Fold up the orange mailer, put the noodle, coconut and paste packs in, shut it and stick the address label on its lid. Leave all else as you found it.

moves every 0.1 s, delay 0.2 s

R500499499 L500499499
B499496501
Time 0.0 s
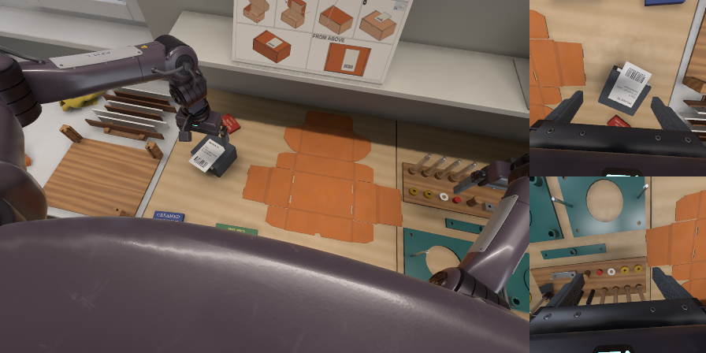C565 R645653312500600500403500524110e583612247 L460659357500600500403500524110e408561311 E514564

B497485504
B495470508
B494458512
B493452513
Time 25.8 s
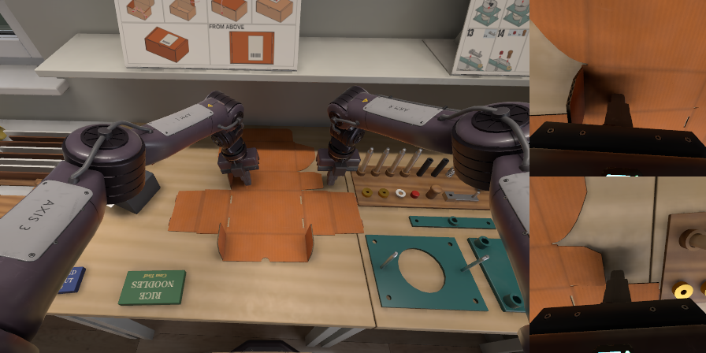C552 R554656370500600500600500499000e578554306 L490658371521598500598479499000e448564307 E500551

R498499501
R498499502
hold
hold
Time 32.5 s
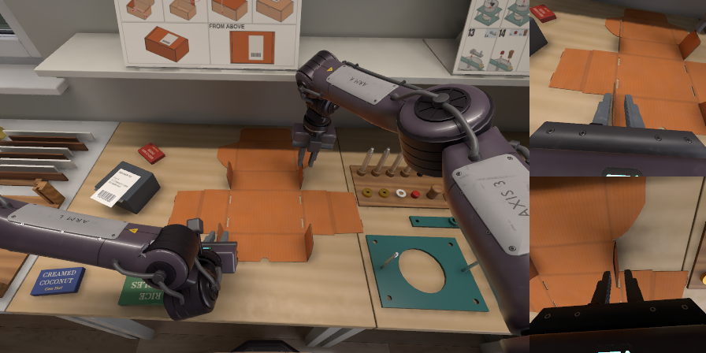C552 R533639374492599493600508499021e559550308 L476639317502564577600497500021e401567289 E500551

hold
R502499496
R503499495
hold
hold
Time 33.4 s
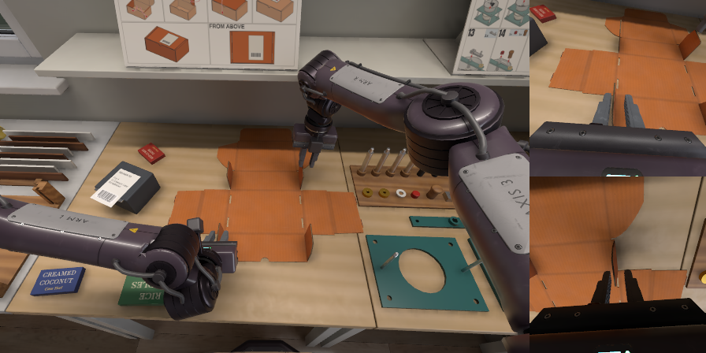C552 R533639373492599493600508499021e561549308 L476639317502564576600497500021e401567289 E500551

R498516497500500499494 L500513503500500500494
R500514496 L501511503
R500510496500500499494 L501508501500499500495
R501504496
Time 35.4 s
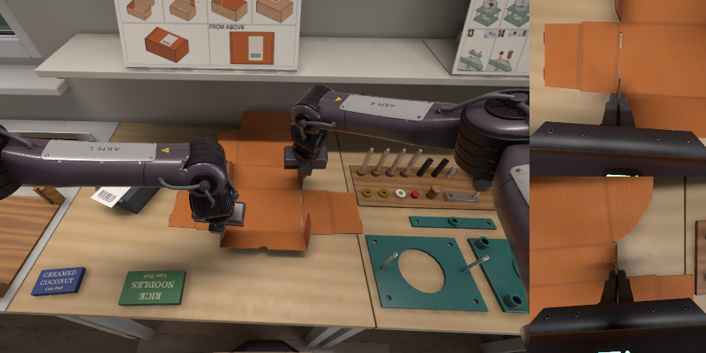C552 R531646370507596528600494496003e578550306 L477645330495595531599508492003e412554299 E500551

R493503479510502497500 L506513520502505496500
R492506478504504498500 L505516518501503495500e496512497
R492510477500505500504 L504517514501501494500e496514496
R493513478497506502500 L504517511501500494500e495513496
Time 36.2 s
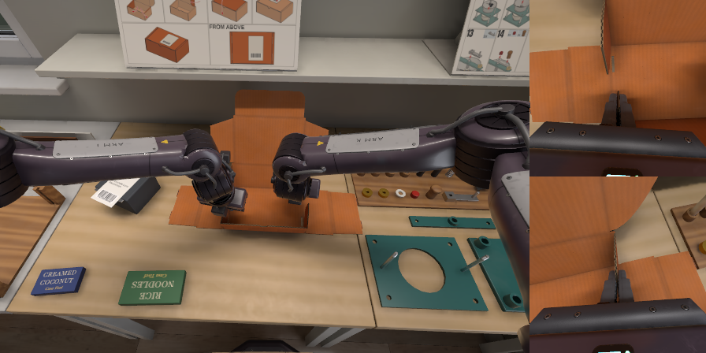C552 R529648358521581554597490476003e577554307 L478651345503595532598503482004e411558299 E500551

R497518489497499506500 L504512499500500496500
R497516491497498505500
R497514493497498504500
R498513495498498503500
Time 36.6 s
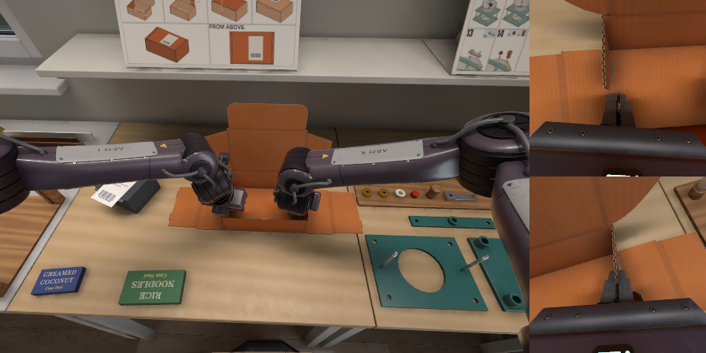C552 R528654354516582554597498474003e581557306 L479654347506595531598500482003e411559298 E500551

R498513495499499503500
R498513495
hold
hold
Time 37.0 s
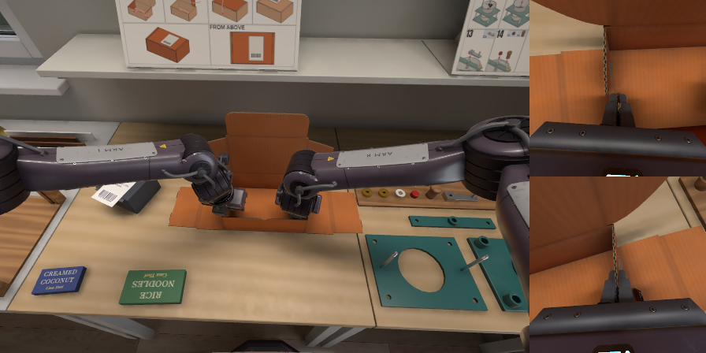C552 R528655353513584553597501475003e583558305 L479655347507595532598499482003e411560299 E500551

hold
hold
L502506498500499498511
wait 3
L501504500501500499500
hold
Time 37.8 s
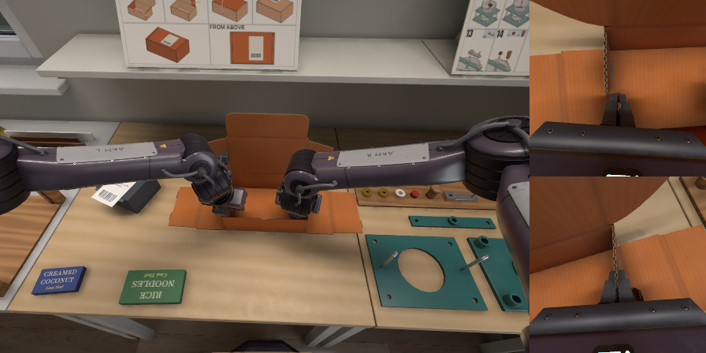C552 R528655353513584552597501475003e583558305 L479655347507595531598499483008e411560299 E500551

L499489496
L498472491
L497461487
L497458486
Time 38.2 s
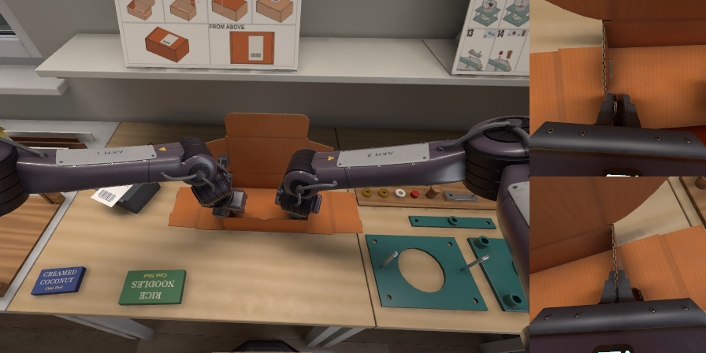C552 R528655353513584552597501475003e583558305 L479654346507594532598498483014e410560298 E500551

L488467490498499500497
L471482497495498501500
L458495504493497501496
L453501509492497501500
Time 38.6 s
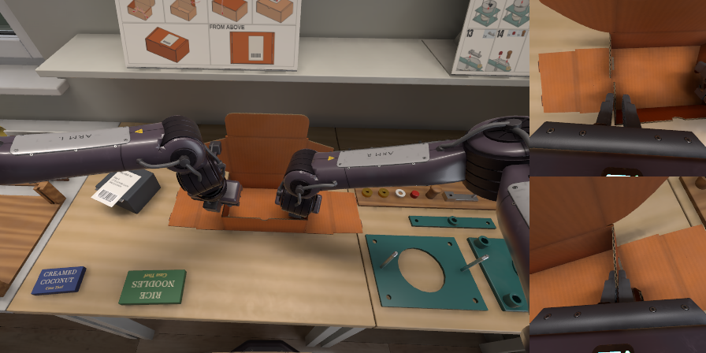C552 R528655353513584552597501475003e583558305 L476638341507595532599498483014e404553295 E500551

L453505511491497501500e488496489
L454507513491497502500e492496493
L454511514492496502497e496499496
L455515514492496502500
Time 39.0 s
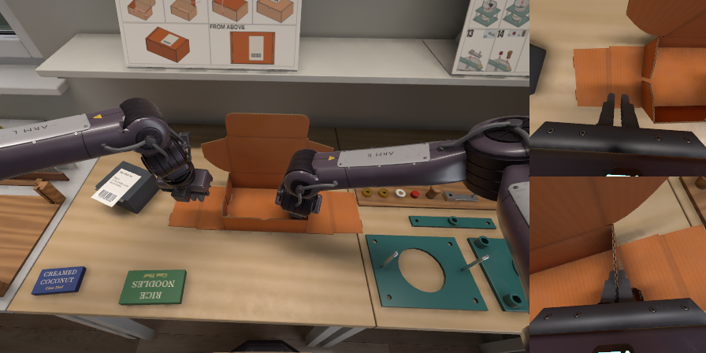C552 R528655353513584552597501475003e583558305 L457638344505598520599497488010e396550288 E500551

L460521511492497502497
L469529508492497502500
L478529505493497501500
L488522502496498501500
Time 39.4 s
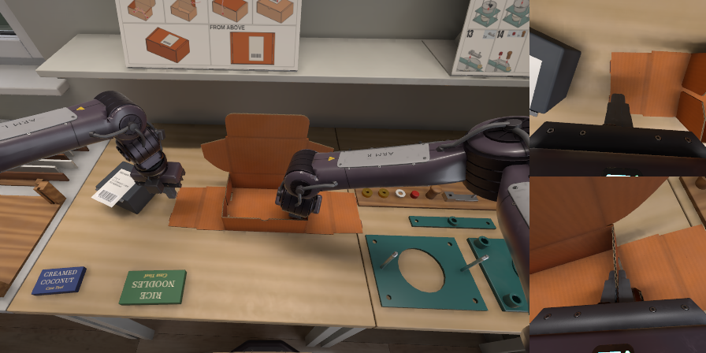C552 R528655353513584552597501475003e583558305 L437645349502600508600499493000e395551288 E500551

L495512500498499501500
L499505500
L500501500
hold
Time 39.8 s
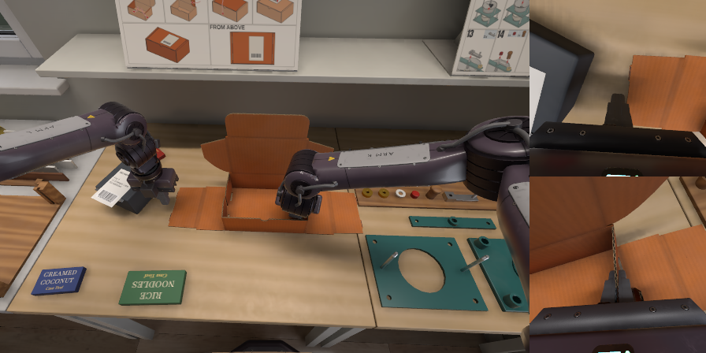C552 R528655353513584552597501475003e583558305 L430654350501600500600499496000e399555290 E500551

hold
R499512496501499504490 L502505500
R499511496501499505500 L503510499
R499511496501499505500 L503509499500499499500
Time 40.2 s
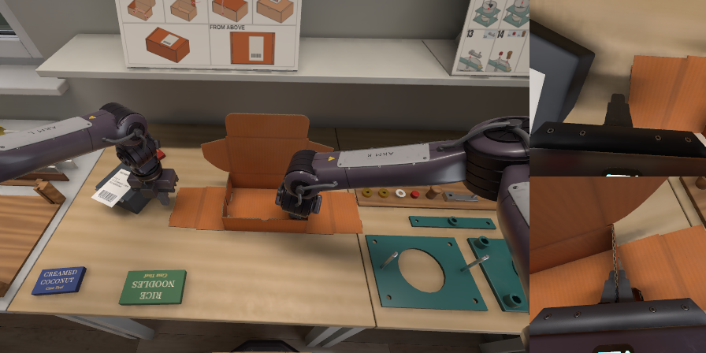C552 R528655353513584552597501475003e583558305 L430655351500600500600500497000e399556291 E500551

R499511496501499505500 L504505500500499497500
L507502500500500496500
L510499499500500496500
L509492499500500493500
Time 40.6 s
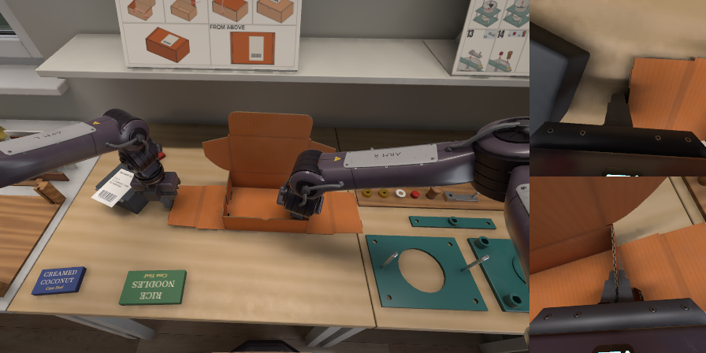C552 R528655353510584553597504475002e585558304 L432659351503600500600497497000e400558291 E500551

L507485500499500490500
L509480500499500486500
L511477500500501483500
L513476500500501481500
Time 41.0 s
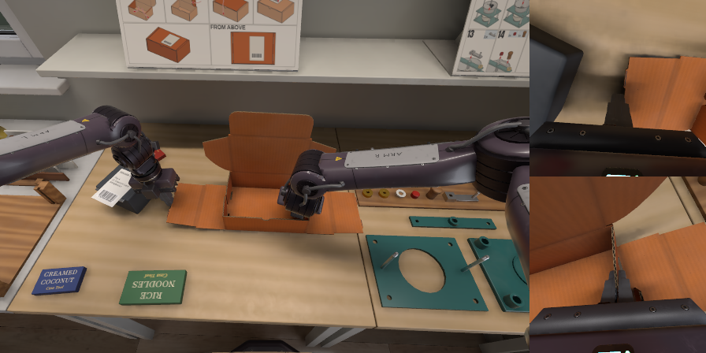C552 R529655353510585552597504475002e586558304 L434655350515599499599485498000e398557289 E500551

R498512496501499502500 L516476500500500480500
R498512496501499501500 L522479499500500480500
R498512496501499500500 L527484499499500481500
L529496499499500484500
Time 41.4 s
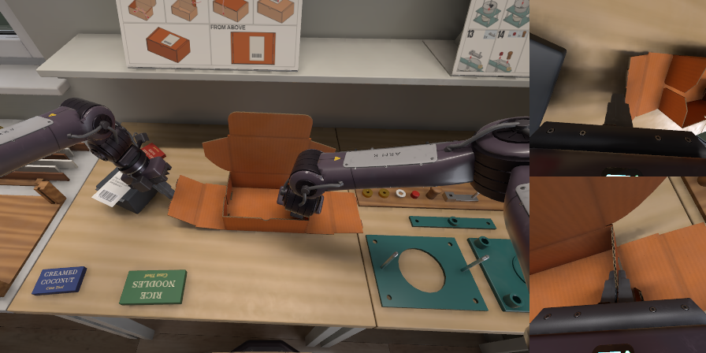C552 R529655353511585552597503475002e586558304 L439645350542591499591458497000e392556284 E500551

R499512496501499502500 L527509499500500487520
R499512496 L520518499502499492500
L513520499503497497540
L510510499506495498540
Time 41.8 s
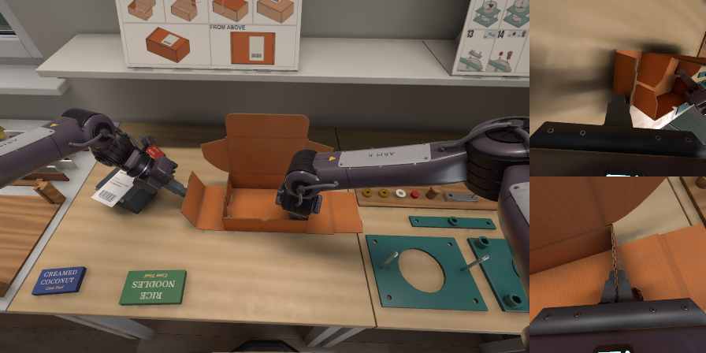C552 R528655353513584552597501475002e584558305 L450645350560580498580439498000e391560282 E500551

L510498499508494498540
L514491499509493498540
R499512496501499502500 L519489499509493498540
L526488500509493498500
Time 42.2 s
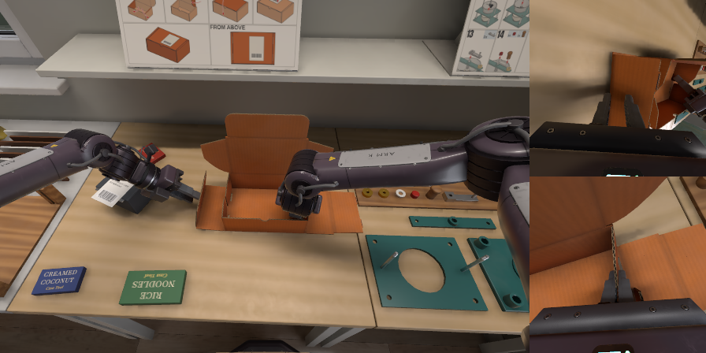C552 R528655353513584552597501475002e584558305 L454648350563577511578437498029e388564277 E500551

L533489500509492499500e496502493
L537492499508492499500e500503499
L537493498508493500500
L535494498507495502500
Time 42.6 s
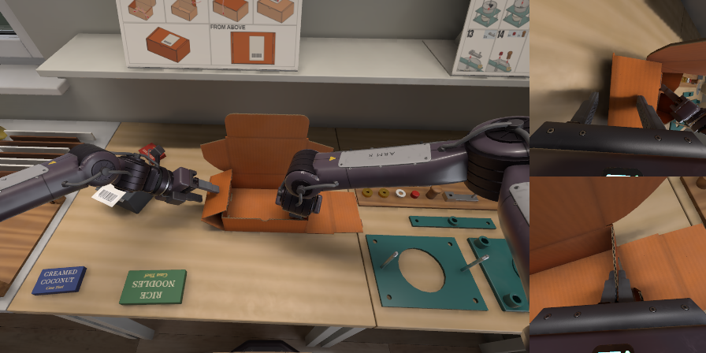C552 R528655353513584552597501475002e584558305 L466643350562573529577436498061e385565271 E500551

L530494498504497503500
L519496499502499502500
hold
hold
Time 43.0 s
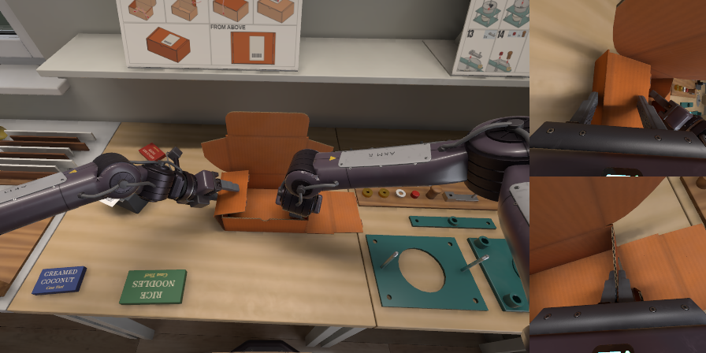C552 R529655353513584552597501475002e584558305 L479640349557572539579439498063e386567273 E500551

L507499499500501499500
hold
hold
L511501501500501506500
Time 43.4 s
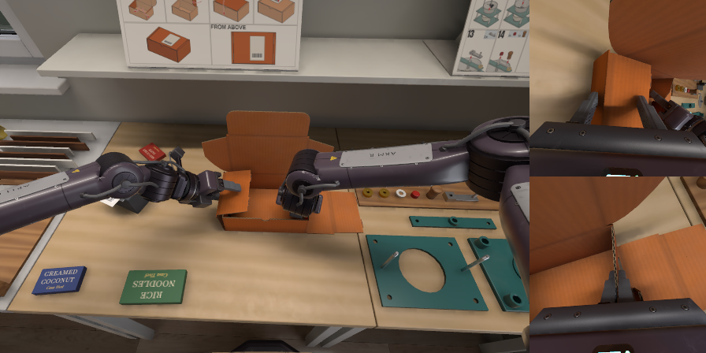C552 R529655353512584552597501475002e584558305 L479640349556573540580440498063e387567274 E500551

L515503503500501514497
L514505504500501517500
L510508505500501517500
L507510506501501516493
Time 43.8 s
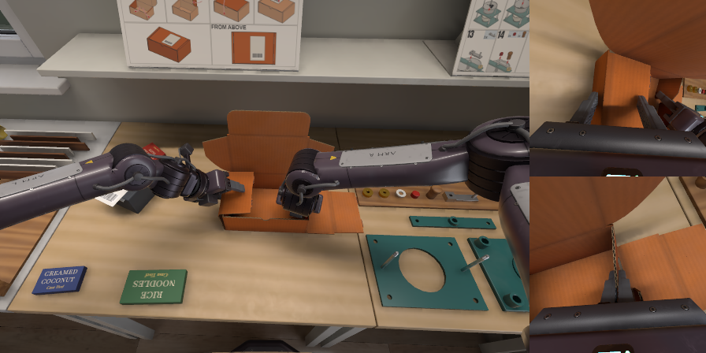C552 R529655353513584552597501474002e585558305 L481641350544580540588452499063e391567279 E500551

L505511507501501515500
L506508506500501509500
L505505504
hold
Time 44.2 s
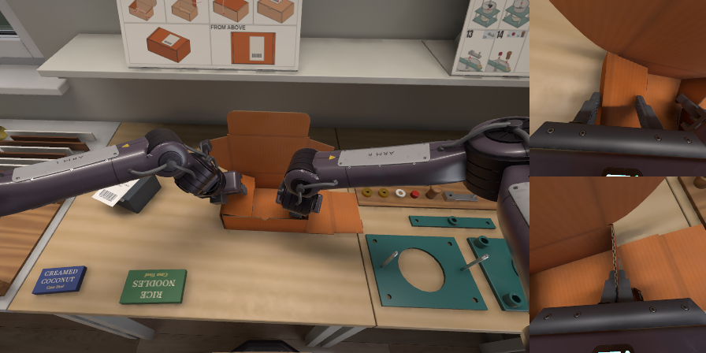C552 R529655353514584552596501474002e584558306 L482644352523589540597476498057e400566290 E500551

hold
hold
hold
L502508506501501507493
L499513510501502515483
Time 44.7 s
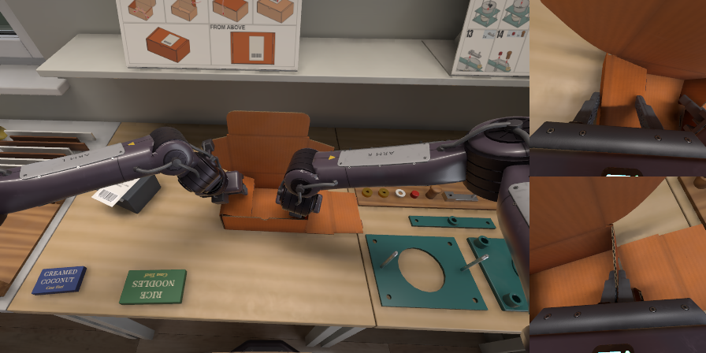C552 R529655353513584552596501474002e584558305 L482644352522589540597477498057e402566291 E500551

L497516510500501517500
L494516507500500516472
L492514503501500512500
L493511501501501507490
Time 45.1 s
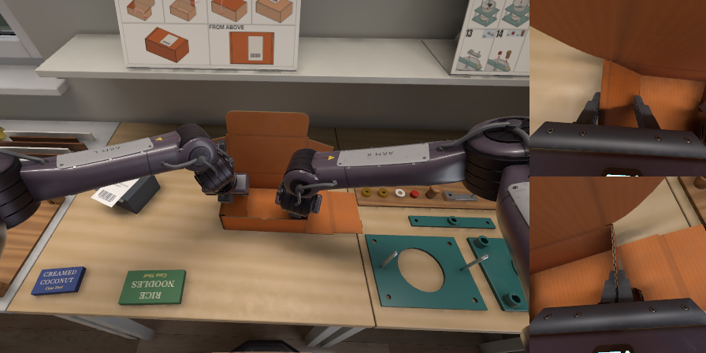C552 R528655353513584552597501474002e583558305 L480649355504591540600497496044e410566297 E500551

L496509500500500504492
L496506500500500502495
L497505499499500502490
L497505499499499502490
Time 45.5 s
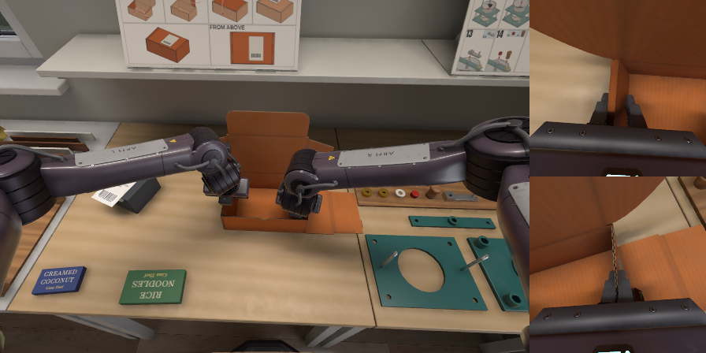C552 R528655353513584552597501474002e583558305 L478651356497591541600506495026e415567299 E500551

L497505499499499502490
hold
hold
L497505499500500503490
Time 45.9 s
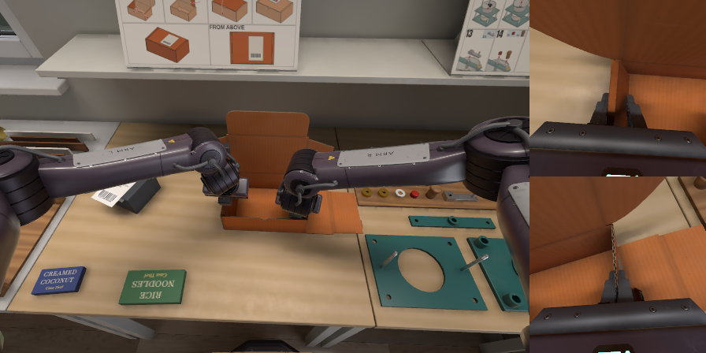C552 R528655353513584552597501474002e583558305 L478651356497591541600505496025e414567299 E500551

L497505500500500503490
L496504500499499502490e503499502
L496504500499499500490e500497501
L497503500499499499491e497499499
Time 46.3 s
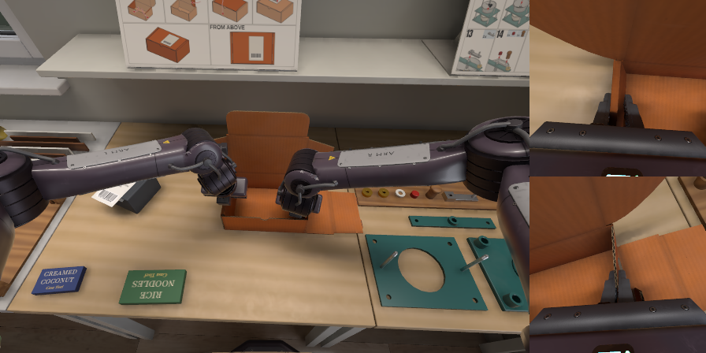C552 R529655353513584552597501474002e583558305 L478651356500591541600502495018e412567298 E500551

L497503500499499499492
L498503500500500500493
L499503500500500501495
L501503499499500501495
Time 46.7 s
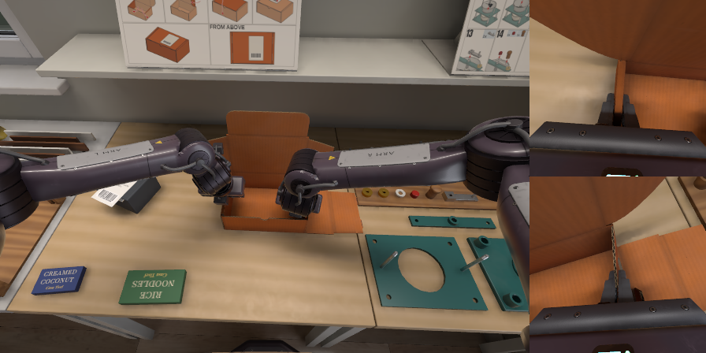C552 R529655353513584552597501474002e583558305 L477651356503591541600498496009e410566297 E500551

hold
hold
R497512496500498502506 L501507499499500500506
L501510499
L501515499
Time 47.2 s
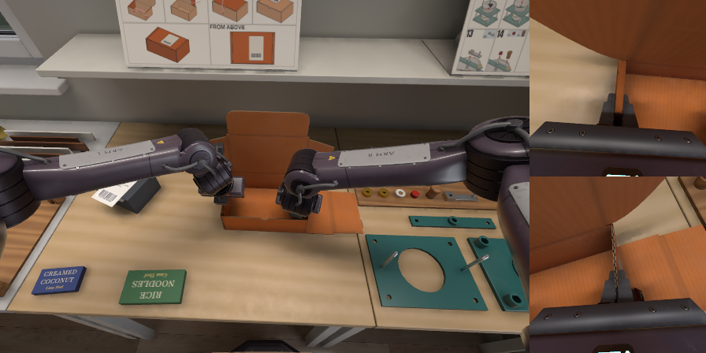C552 R529655353513584552597501474002e583558305 L477651356502591541600500496009e410566297 E500551

L501519499
L501521499499500500500
L501520499499500500506
L500521498
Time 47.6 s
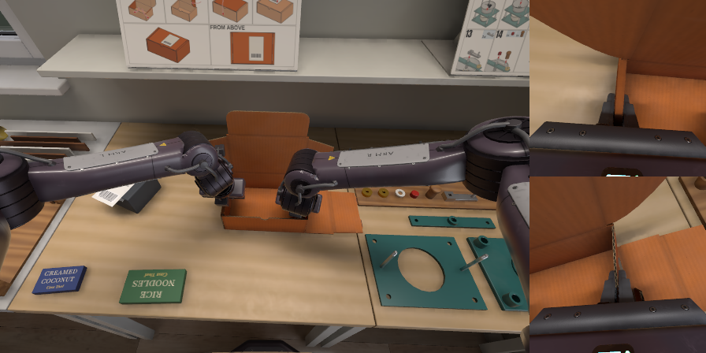C552 R528655354513584553597501475003e583558306 L477654357501591541600500496010e411567298 E500551

L500520499
L501520499
R497511496 L501521500
R497505496
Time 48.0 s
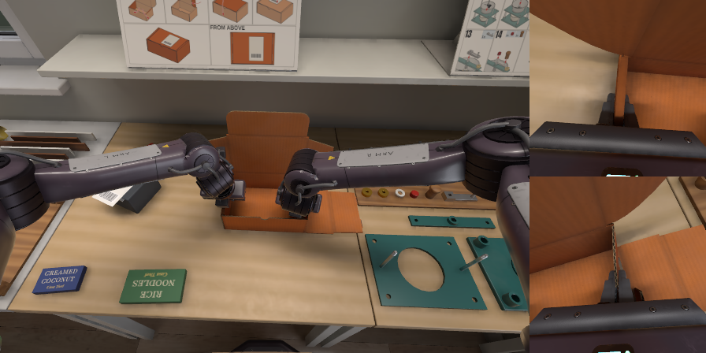C551 R528655354513584552597501475003e583558306 L477656357501592539600500496010e412568298 E500551

R497499496501499502511 L501519500
R497498496 L500511501
L500503501
L500502501
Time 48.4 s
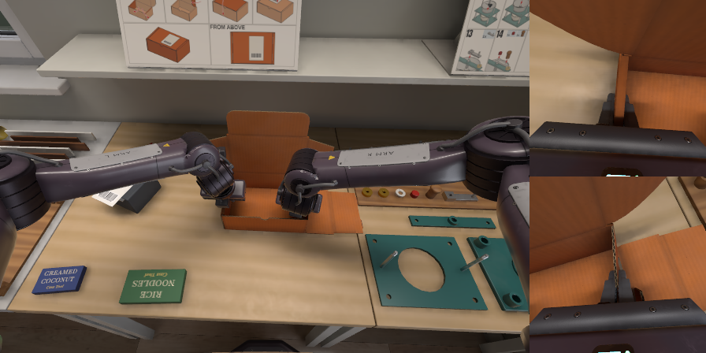C552 R529655353513584552597500474003e583558305 L477656356501593538600500496009e412568298 E500551

R497496495 L501501501
R498482488e504490500
R496467479e504483501
R495461475e501480502
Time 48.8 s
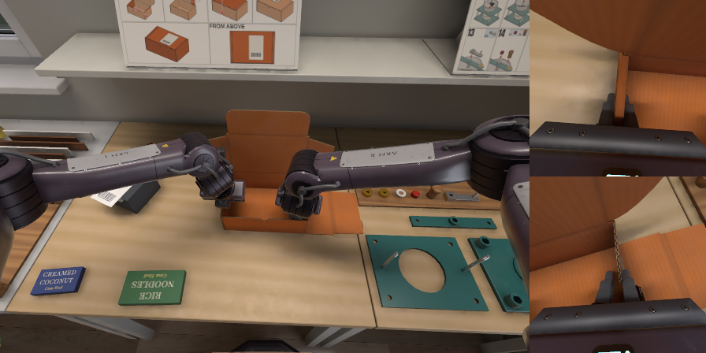C552 R528653350512584553597502475014e584557304 L477656355501592538600501496009e412568297 E500551

R498464476499500500500e498473501
R517476485494498500497e518475493
R538490495489496501496e541483482
R550499500487496502500
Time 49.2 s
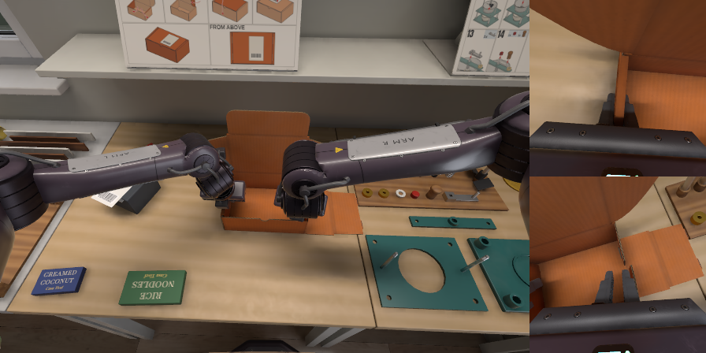C552 R527638341510585552597503477014e585548304 L477656355501592538600500496009e412568297 E500551

R553502503486496502500
R552506504486495501500
R551509505486495501497
R550512505486495501500
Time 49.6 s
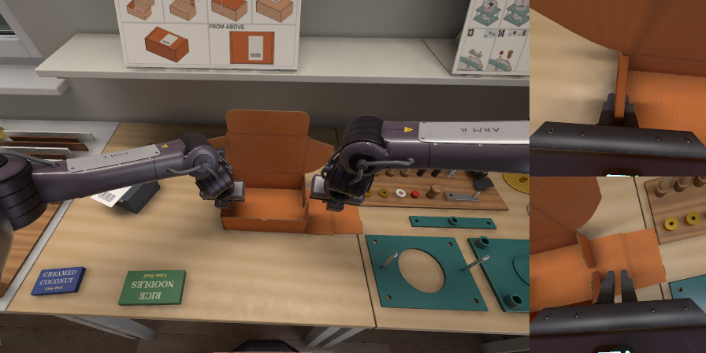C552 R548637342506594535598500482009e604543294 L476656355501592538600501496009e411568297 E500551

R548516505485495502497
R541525504485494502500e497505503
R532531502486495501500
R519526501490496500500
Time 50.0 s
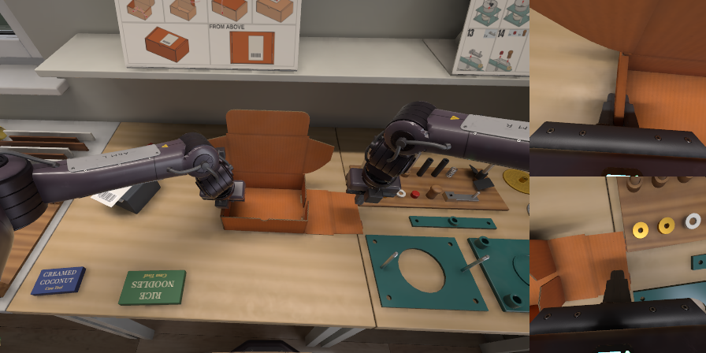C552 R569643344501599513599500490000e614544285 L476656355501592538600501496009e411568297 E500551

R510519499494498500500
R504509499498499500500
R501502499
R500500499500500500500
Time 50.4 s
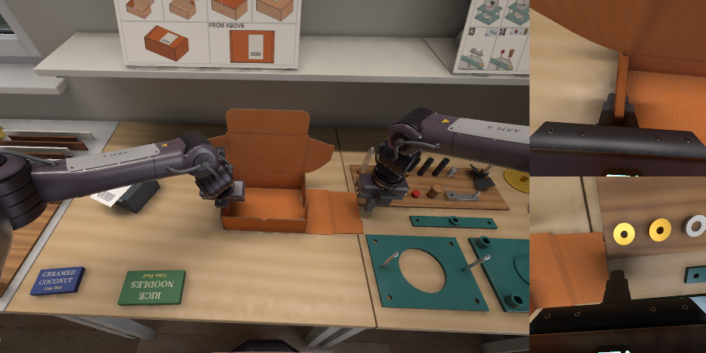C552 R577653344500600500600500495000e611547289 L476655354501592538600501496009e411567296 E500551

hold
hold
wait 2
R499500500
R498500501
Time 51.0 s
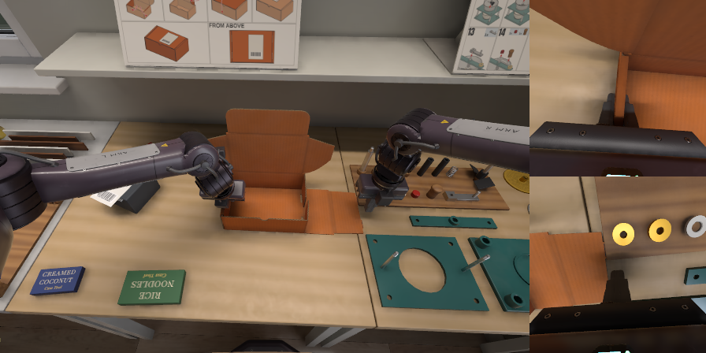C552 R577654344500600500600500496000e610547289 L476655355501592538600501496009e411567297 E500551

hold
hold
R500505499 L501502501503500498490
R499510499 L500502501503500496500
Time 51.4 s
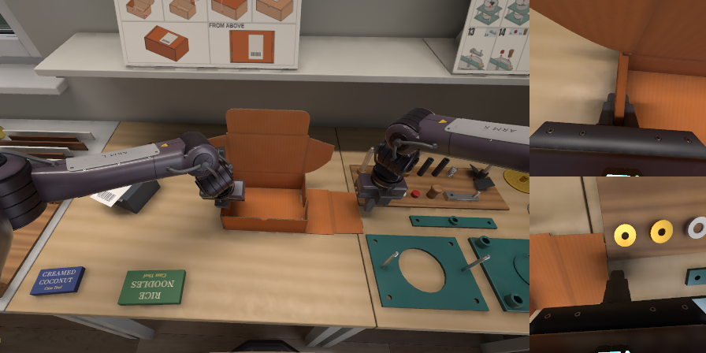C552 R577654345500600500600500496000e610548290 L476655355501592538600501496009e411567297 E500551

R498509499500500502500 L500502501503500496500
R496505500501500504500 L500502501503500497500
R493503500501500504500
R491500499500500504500
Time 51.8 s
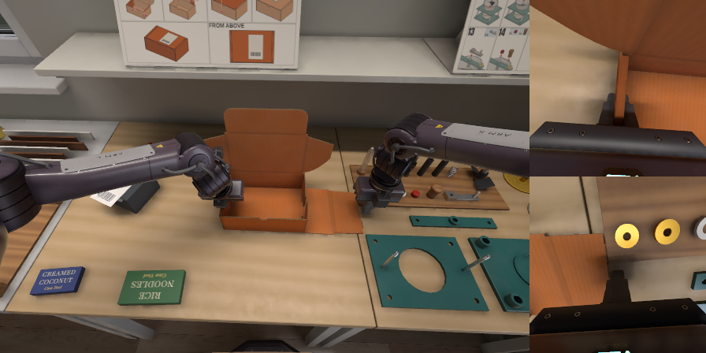C552 R576657345498600500600502495000e609549290 L476655355504592538600497496009e410568296 E500551

R492492500500500506500
R495484500501500509500
R495479500501500514500
R493478499501500517500
